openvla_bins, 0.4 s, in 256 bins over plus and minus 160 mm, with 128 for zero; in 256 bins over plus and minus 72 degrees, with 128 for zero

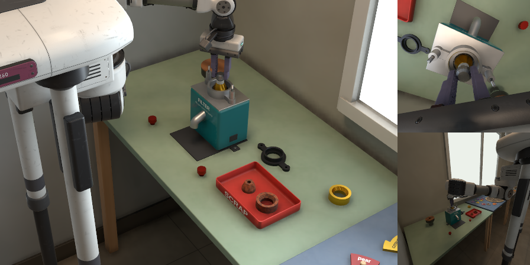R 62 -166 1862, -1 79 61, -94 -22 27, 24. Base. Camera 1212, 2 -79 -61

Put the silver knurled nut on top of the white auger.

128 128 128 126 198 182 0 128 128 128
